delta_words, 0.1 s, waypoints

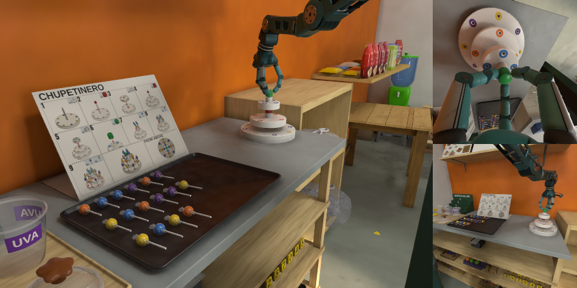R 204 233 1313, 15 96 -23, 52 -27 -81, 28, tips 0 -22 152, 19 11 151, -19 11 152. Base. Camera 1237, 0 33 94, 100 1 0

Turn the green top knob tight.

R up 1 near 1 ccw 35 open 4t500498500i502501501m498501500 B500500500
